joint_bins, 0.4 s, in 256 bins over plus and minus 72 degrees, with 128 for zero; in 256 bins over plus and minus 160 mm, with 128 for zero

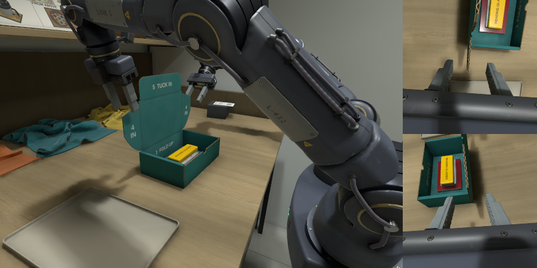R joints 18 49 26 54 11 82 -91, 609 -152 179, -2 77 -63, 100 0 -4, 50. L joints 5 44 22 44 -17 95 -80, 603 195 222, -2 -30 -95, -100 -1 3, 52. Torso joints 451. Base. Camera 173 576 363, 44 -82 -36, -87 -49 4

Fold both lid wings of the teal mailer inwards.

126 132 129 133 128 119 126 114 129 130 127 138 128 117 129 121 128 128 128 128
